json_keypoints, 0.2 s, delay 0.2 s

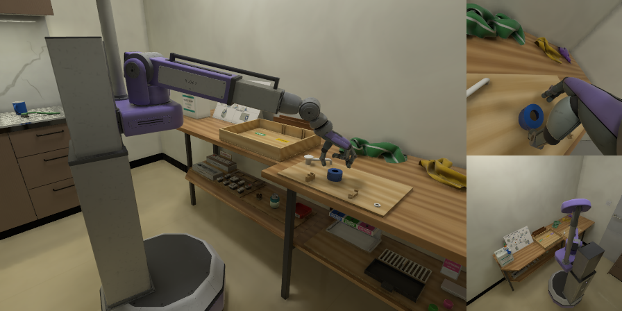R 576 -485 852, 0 0 -100, 79 -61 0, 68, tips 15 6 122, 24 89 123, 6 89 123, -8 31 78, -18 32 71. Base. Camera -176 -1100 1254, 44 82 -37, 88 -48 -2
{"arm": {"points": [576.5, -484.5, 972.3, 541.1, -457.8, 852.3, 611.4, -511.5, 852.3], "thumb": [15.0, 5.8, 122.1], "index": [23.6, 89.4, 122.8], "middle": [6.3, 89.2, 123.1], "ring": [-8.5, 31.0, 78.4], "little": [-18.5, 32.1, 70.6]}, "base": [0.0, 0.0, 0.000]}

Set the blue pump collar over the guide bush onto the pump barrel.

{"arm": {"points": [576.8, -483.4, 968.3, 541.3, -456.6, 848.4, 611.7, -510.4, 848.3], "thumb": [15.0, 5.7, 121.7], "index": [24.1, 89.2, 123.0], "middle": [6.3, 89.4, 123.1], "ring": [-8.0, 31.2, 78.1], "little": [-17.9, 32.5, 70.4]}, "base": [-0.1, -0.1, 0.000]}
